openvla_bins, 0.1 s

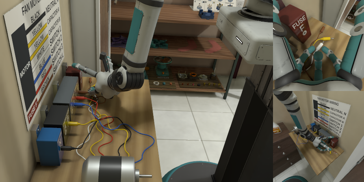R -152 -17 997, -53 9 84, 69 62 36, 89, tips 0 -119 127, 112 -36 129, 11 15 146, 12 -17 93, -17 -8 147. Base. Camera 556, 7 -84 -53

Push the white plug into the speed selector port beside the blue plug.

128 129 130 129 128 128 144 128 128 128 128 128 128 128 128 128 128 128 128 128 128 128 128 128 128
